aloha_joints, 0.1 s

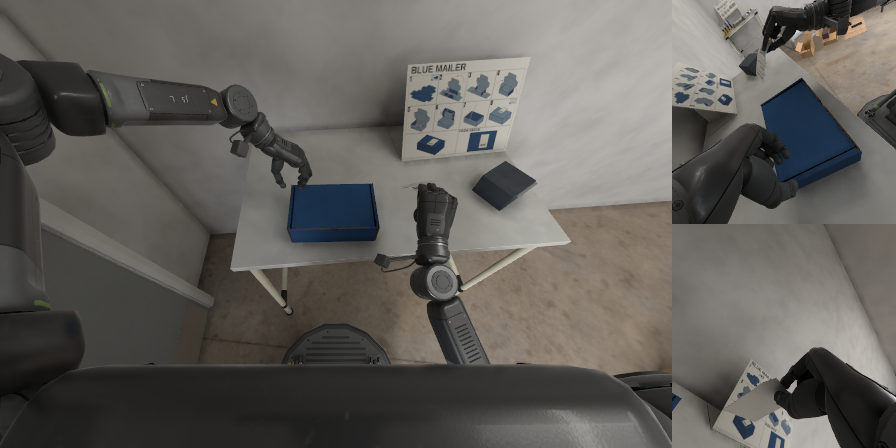R joints -14 13 -14 127 98 26 -103, 445 -208 176, 92 -17 -36, 37 2 93, 0, tips 16 42 124, 18 52 126, 6 45 62, -10 43 56, -22 42 51. L joints 109 29 -129 80 -36 47 119, 507 122 130, -8 10 -99, -10 99 11, 30, tips 14 -24 125, 21 -69 125, 4 -69 125, -13 -70 121, -28 -71 110. Torso joints 292. Base. Head 0 55. Camera 82 1 589, 54 0 -84, 0 -100 0
[1.897, 0.515, -2.249, 1.397, -0.630, 0.823, 2.074, 0.31, 0.014, -0.024, 0.125, 0.021, -0.069, 0.125, 0.004, -0.069, 0.125, -0.013, -0.070, 0.121, -0.028, -0.071, 0.110, -0.252, 0.222, -0.250, 2.223, 1.712, 0.459, -1.799, 0.00, 0.016, 0.042, 0.124, 0.018, 0.052, 0.126, 0.006, 0.045, 0.062, -0.010, 0.043, 0.056, -0.022, 0.042, 0.051, 0.292, 0.000, 0.000, 0.000, -0.001, 0.959]

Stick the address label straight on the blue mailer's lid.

[1.896, 0.515, -2.249, 1.397, -0.630, 0.823, 2.073, 0.32, 0.014, -0.024, 0.125, 0.021, -0.070, 0.125, 0.004, -0.068, 0.125, -0.013, -0.069, 0.121, -0.028, -0.071, 0.110, -0.155, 0.206, -0.461, 2.173, 1.645, 0.665, -1.860, 0.00, 0.019, 0.054, 0.120, 0.019, 0.038, 0.120, 0.006, 0.045, 0.062, -0.010, 0.043, 0.056, -0.022, 0.042, 0.051, 0.292, 0.000, 0.000, 0.000, -0.001, 0.959]
